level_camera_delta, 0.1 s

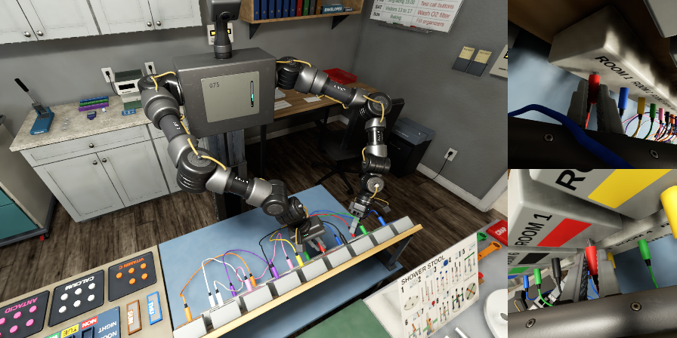R 219 736 462, 58 81 -7, -82 57 -7, 13. L 401 835 596, -31 81 -50, -58 -58 -57, 12. Base. Camera 944, -1 64 77, 100 1 0

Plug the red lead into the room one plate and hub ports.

R509511479498502500487 L508509483499499500488
